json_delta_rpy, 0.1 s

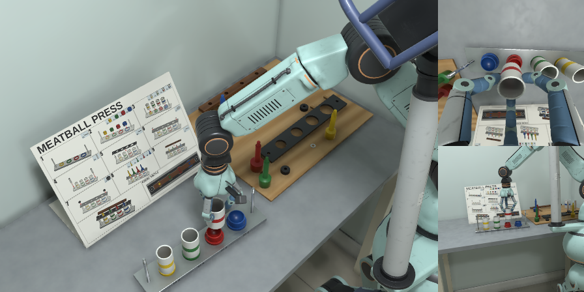R 244 456 133, 0 0 -100, 37 93 0, 41, tips 0 -28 146, 25 15 146, -24 13 146. Base. Camera -393 835 1128, 59 -36 -73, -53 -85 0

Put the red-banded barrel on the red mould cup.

{"arm": {"position": {"x": -1.4, "y": 1.1, "z": -6.6}, "grip": 0.18}}
